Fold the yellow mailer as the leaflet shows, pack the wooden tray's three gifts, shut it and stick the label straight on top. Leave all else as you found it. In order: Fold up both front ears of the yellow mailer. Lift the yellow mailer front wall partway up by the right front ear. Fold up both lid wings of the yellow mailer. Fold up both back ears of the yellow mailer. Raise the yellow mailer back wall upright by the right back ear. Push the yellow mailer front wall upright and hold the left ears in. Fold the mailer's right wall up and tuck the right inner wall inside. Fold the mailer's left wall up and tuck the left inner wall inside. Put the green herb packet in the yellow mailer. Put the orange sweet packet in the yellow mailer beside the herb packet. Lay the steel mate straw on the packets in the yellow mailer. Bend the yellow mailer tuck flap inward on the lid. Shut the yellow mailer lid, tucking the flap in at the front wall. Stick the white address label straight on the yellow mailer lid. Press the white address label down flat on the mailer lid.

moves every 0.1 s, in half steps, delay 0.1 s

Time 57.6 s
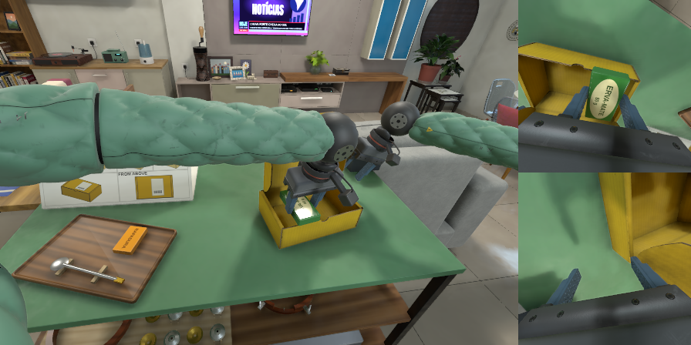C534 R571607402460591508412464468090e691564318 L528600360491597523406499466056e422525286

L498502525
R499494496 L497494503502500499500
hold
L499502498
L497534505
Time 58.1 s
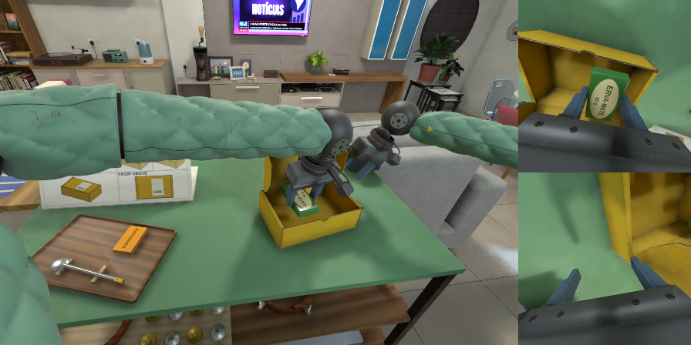C534 R571607402460591508412464468090e691564318 L529601366492597523406500466056e426526290

L496568511e507532533
L496580511e509534536
L498566510e508532532
L498548504e509528526
L500528500500498500514
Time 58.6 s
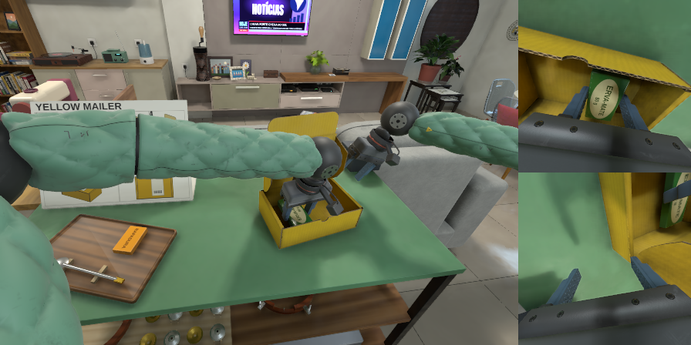C534 R571607402460591508412464468090e691564318 L528618369492597523406500466056e426532295

L500512497
hold
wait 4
L500496497
L499496496
hold
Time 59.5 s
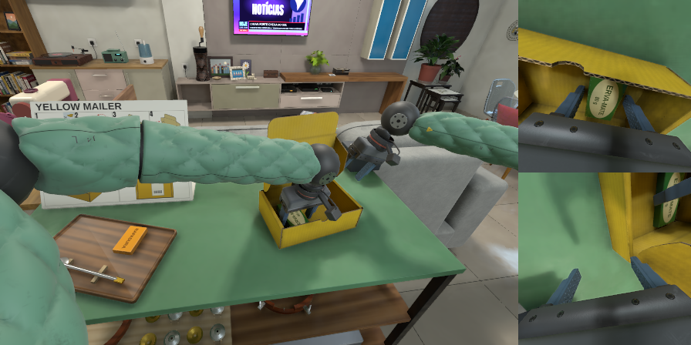C534 R571607402460591508412464468090e691564318 L528621369492597523406500466070e426533296

hold
hold
L505450488
L506402476e501470479
L495380465e489462462
L472398461e474476456
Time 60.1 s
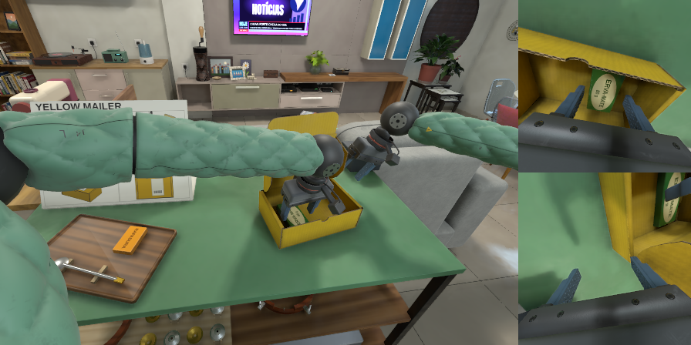C534 R571608402460591508412464468090e691564318 L528612367492597523406500466070e425530293

L429440458e441506445
L392476457500500500500e414532434
L370496457e400550424
L369500458500502500500e402556420
L367500462500508500500e405568418
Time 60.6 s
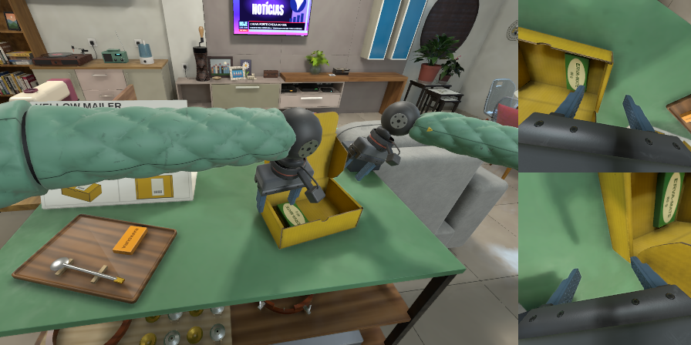C534 R571607402460591508412464468090e691564318 L509598356492597523406500466070e408532274

L370498473500514500497e413576421
L369500484500520503500e423578423
L367502491500524503500e433582426
L367502494500526503500e440582428
L366500495500526500497e448582429
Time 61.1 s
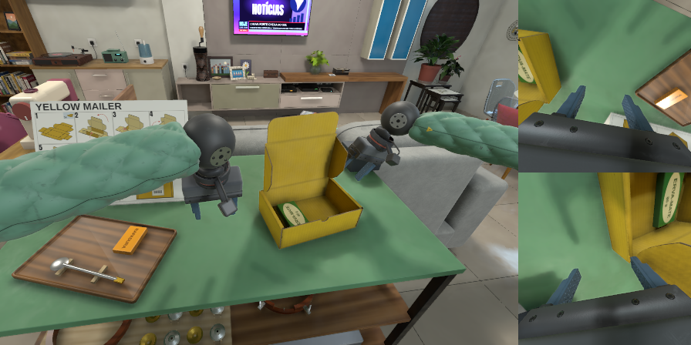C534 R570607402460591508412464468090e691564318 L474599350495597524402500480067e384551250

L368500495500526500500e458576434
L370502494501526502497e466574440
L370502494500526503500e472570448
L376512494500526503500e479562453
L405544496500520503500
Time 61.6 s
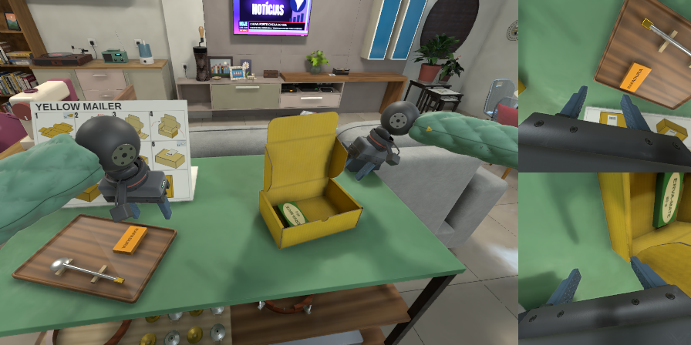C534 R570607402460591508412464468090e691564318 L438600349502597525400501504061e372573230

L442570499501510502500
L475556498
L493518498
hold
hold
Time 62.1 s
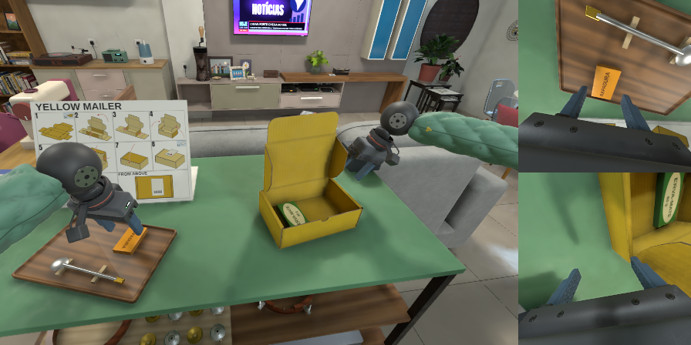C534 R570607402460591508412464468090e691564318 L423612349503597524401500513061e369585223

hold
L502498499
hold
L504498499
hold
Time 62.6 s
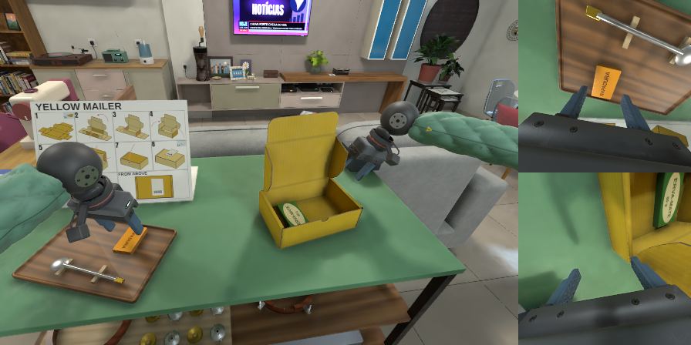C534 R570607402460591508412464468090e691564318 L423612349503597524401500513061e369585223

hold
L502496499
hold
L502506499500500500497
L502522496
L503536495
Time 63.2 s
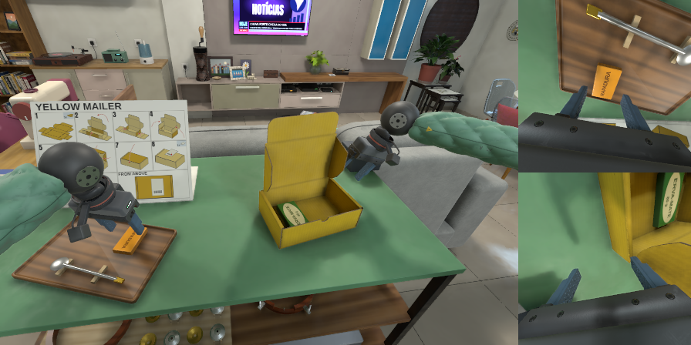C534 R570607402460591508412464468090e691564318 L424613349503597524401500513061e369585223

L503540495500502500497
L503530495
L503512497500500500500
L503500497
hold
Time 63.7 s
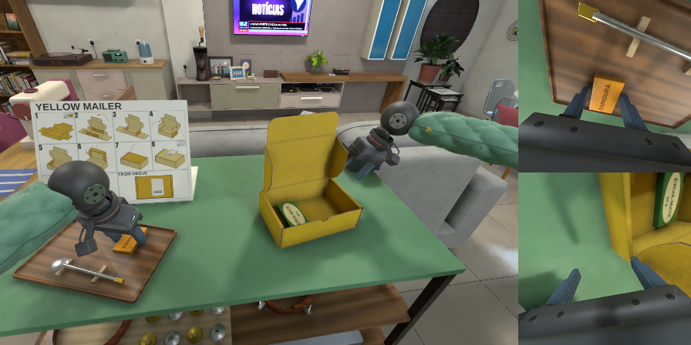C534 R570607402460591508412464468090e691564318 L424621348504597524401500513055e369588222

L503496497500500500497
hold
L502496499500500500497
hold
L500496497500500500497
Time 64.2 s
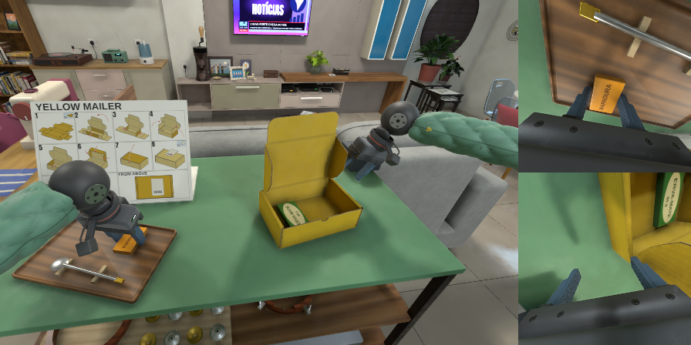C534 R570607402460591508412464468090e691564318 L424621348504597524401500513049e369588222

hold
L503496497500500500497
L503496497
hold
hold
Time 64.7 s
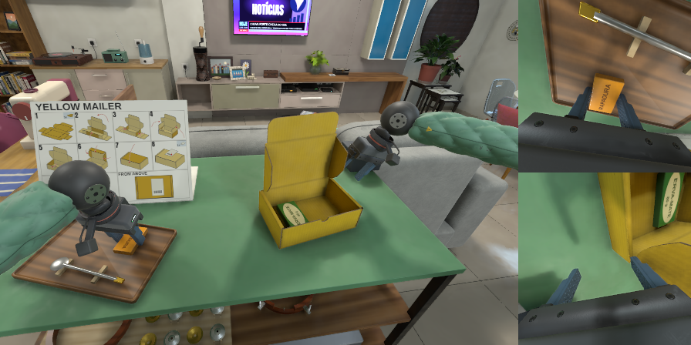C534 R570607402460591508412464468090e691564318 L424621348504597524401501513045e369588222

hold
hold
L502494496
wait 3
L509448498
L520406499
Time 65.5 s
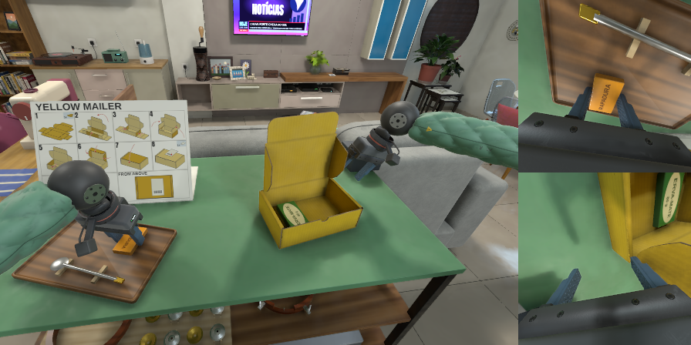C534 R570607402460591508412464468090e691564318 L424620348504597524401501513045e369588222

L561406498501490502500
L602440498501480502500
L627466499500476500500
L634478498500476500500e533420577
L634484498500476500500
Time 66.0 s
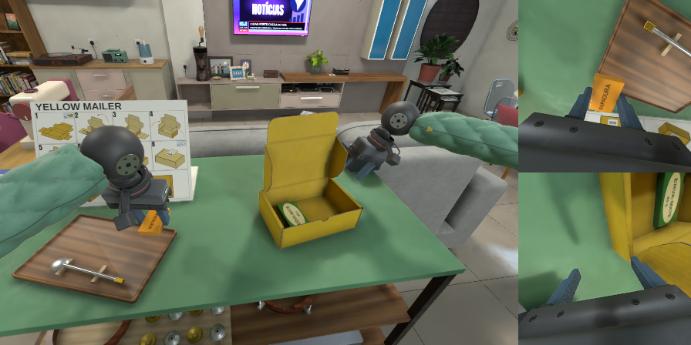C534 R571607402460591508412464468090e691564318 L446604348500597524400500500045e372575232

L632482496500478500500
L632484496499478498500e553418589
L631486498499476498500e561414589
L635484500502476499500e571416595
L635486502502478499500e581422597
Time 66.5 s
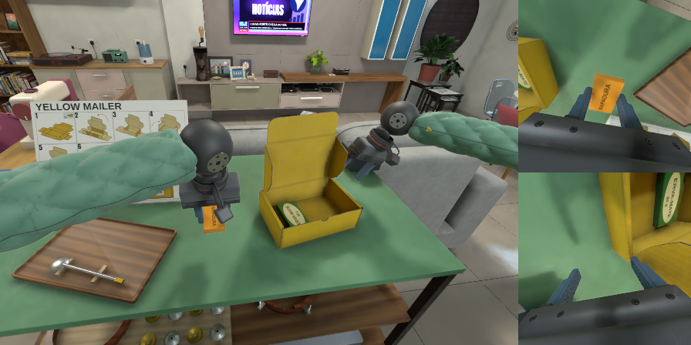C534 R570607402460591508412464468090e691564318 L480600348494597523402500478045e384554253

L631488508500482500500e586428597
L626490514500488500500e593436597
L621494524502494499500e597446594
L617498531e595458590
L614498537e598468590
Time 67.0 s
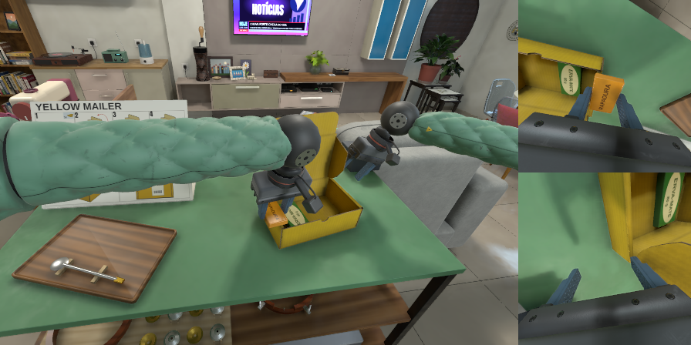C534 R571607402460591508412464468090e691564318 L513599353491597523406500466045e406535275

L614500537500500500500e603472586
L614500537e606480584
L613500542e606488581
L594508557e595502574
L567516564e578514565
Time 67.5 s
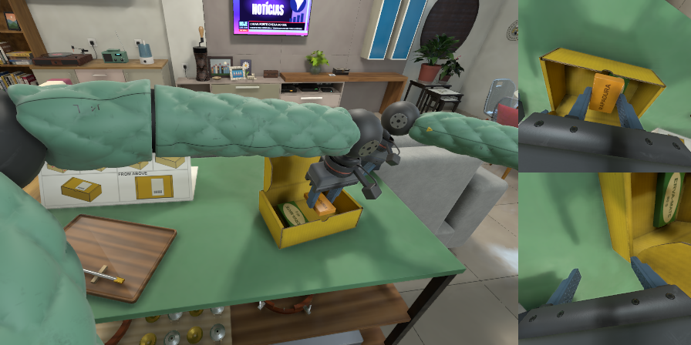C534 R571607402460591508412464468090e691564318 L543600364491597523406499466045e432526296

L536514546e547518544
L510502518e518512522
Le502510509
hold
hold
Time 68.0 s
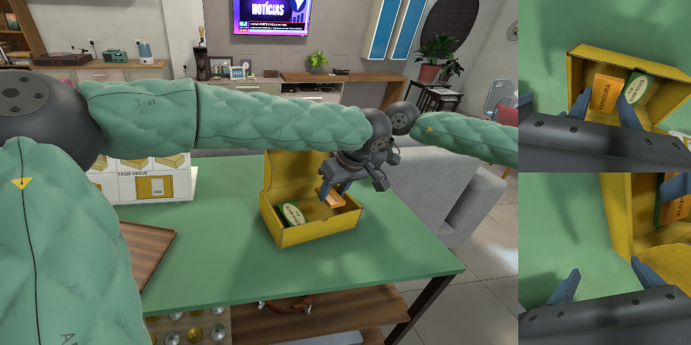C534 R571607402460591508412464468090e691564318 L549602372491597523406500466045e442527303

hold
L497500500
L494500499
hold
hold
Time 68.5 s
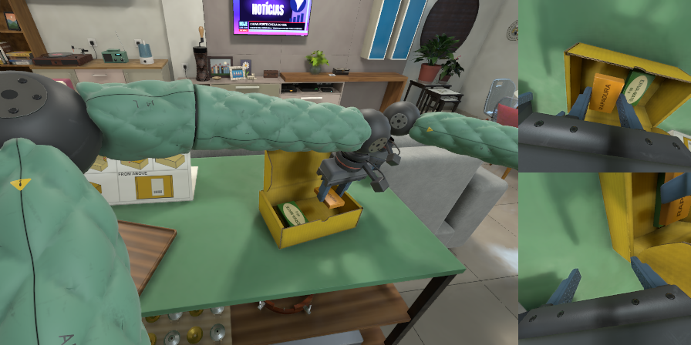C534 R571607402460591508412464468090e691564318 L549603372491597523406500466045e442527303

hold
hold
L500534500
L500570503e507538530
L498580504e508540532
L498566504e507536528
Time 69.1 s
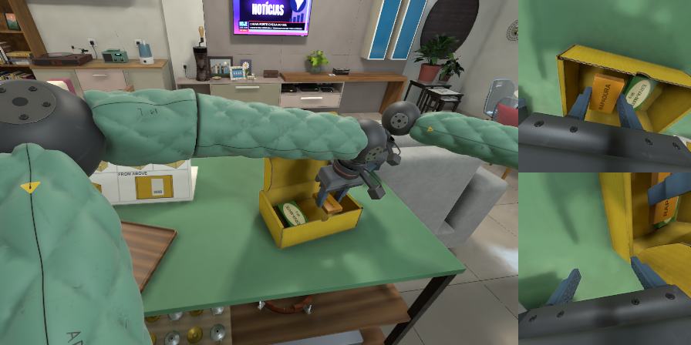C534 R571607402460591508412464468090e691564318 L549610372491597523406499466045e442530305

L498546501e505528522
L500530497499500498514e508524519
L500510497
L500502497
hold
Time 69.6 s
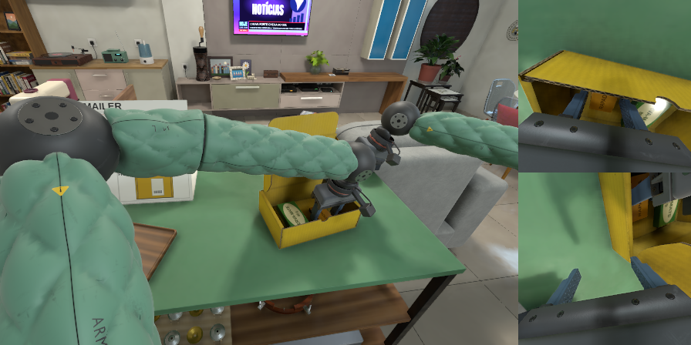C534 R571607402460591508412464468090e691564318 L549622373492597522406500466059e443534308

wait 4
L500496497
hold
L500496497
hold
hold
L503448487
L502402475e501468479
L493380464503500500500e489458465
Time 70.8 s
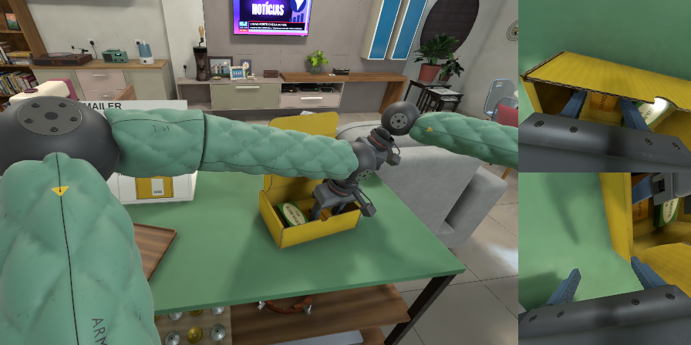C534 R571607402460591508412464468090e691564318 L549619372492597522406500466059e442534308

L472398461e474470462
L431434458e438494453
L392478457e407520445
L368498454e391536435
L368500454e393540431
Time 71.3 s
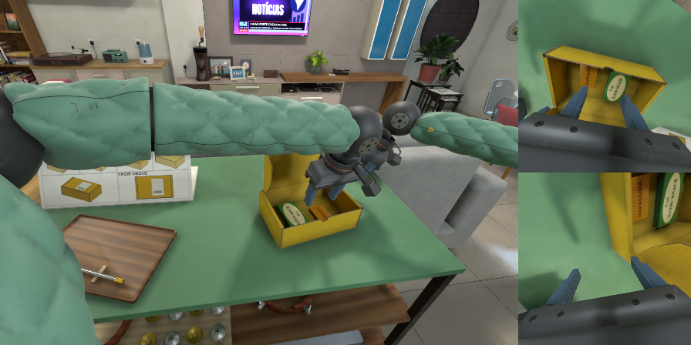C534 R571607402460591508412464468090e691564318 L537599362492597524406500466059e429527293

L369498453e395544424
L372498453498502501497e397552420
L373498457497520503500e401564419
L373498460494544505500e404576416
L376498463494564508497e411584415
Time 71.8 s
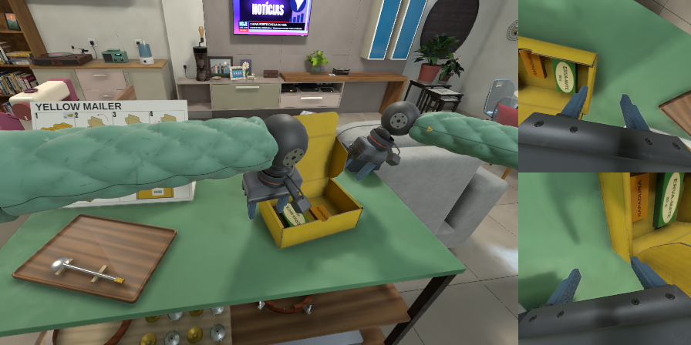C534 R571607402460591508412464468090e691564318 L502599351493597523404500472056e400539270

L377498465492576509500e422586416
L377496467492582509497e434584417
L379496468491582510500e446580425
L377496467491584510497e453580428
L379496468492582509500e463574434
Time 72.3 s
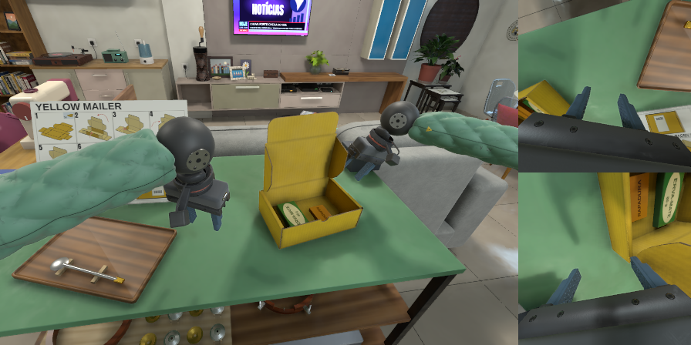C534 R570607402460591508412464468090e691564318 L469599342501598519408494538050e379562245

L377496467492584509497e470566436
L372496466491588510500e476558440
L371496464491588510497
L370496465491588510500
L377498467491586510497
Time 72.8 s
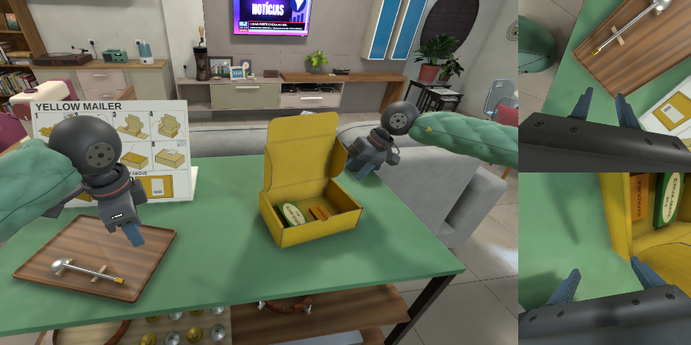C534 R570607402460591508412464468090e691564318 L436599333505600509461494592041e370581226

L383502469492588512500
L407528476495568509497
L438560484497540505500
L468560493498516504497
L487532497
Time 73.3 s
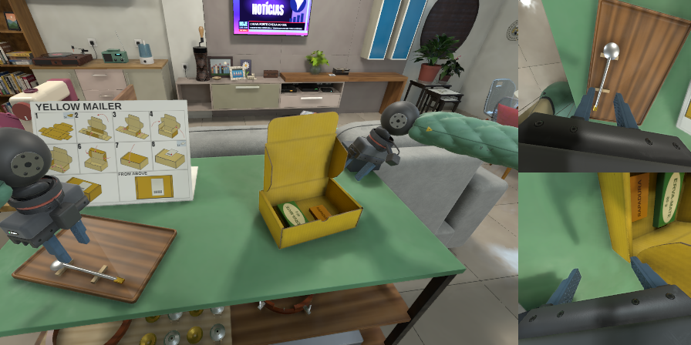C534 R570607402460591508412464468090e691564318 L409606327501600501523499597035e368593215

L502504499500500503497
hold
L503494497500500500497
hold
L502500499500500500496
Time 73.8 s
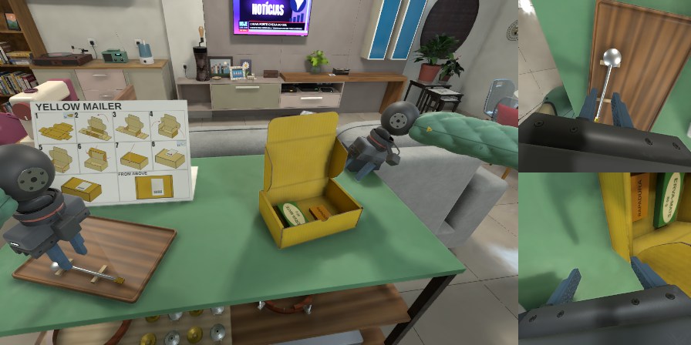C534 R571607402460591508412464468090e691564318 L408610326500600500525500597026e368595213

L500516500
L501534502500498500495
L500542500
L502538499
L502522499
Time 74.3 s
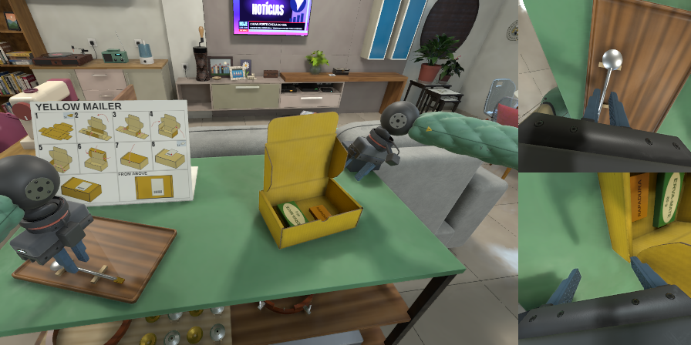C534 R570607402460591508412464468090e691564318 L407617327500600500524500597017e368597212

hold
hold
L502496499500500500496
hold
L500496497500500500496
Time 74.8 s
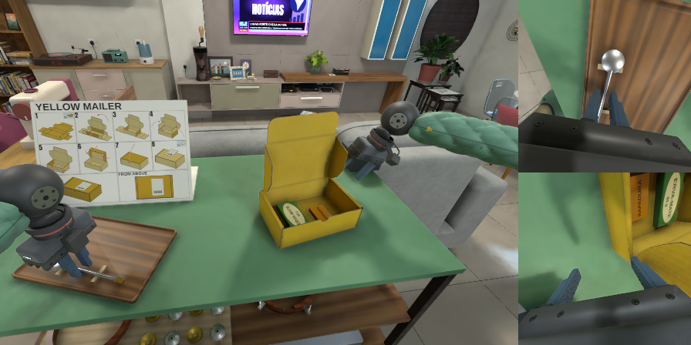C534 R571607402460591508412464468090e691564318 L407620327500600500524500597014e368597211

hold
L503496497500500500497
hold
hold
hold
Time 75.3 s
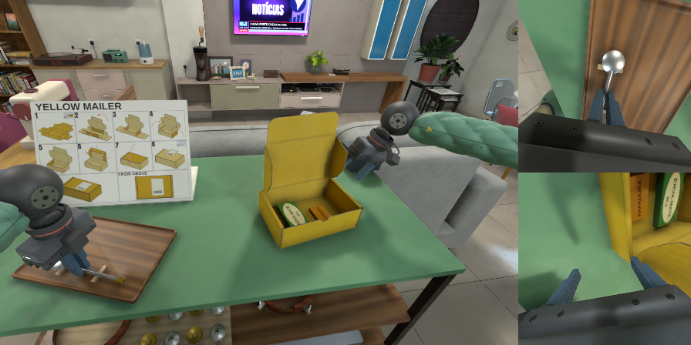C534 R570607402460591508412464468090e691564318 L407620327500600500524500597007e368597212

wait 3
L503496497
hold
hold
L504488499
L508448501
L520410502
L560412510504490502500
L603444518508478504500e510438556
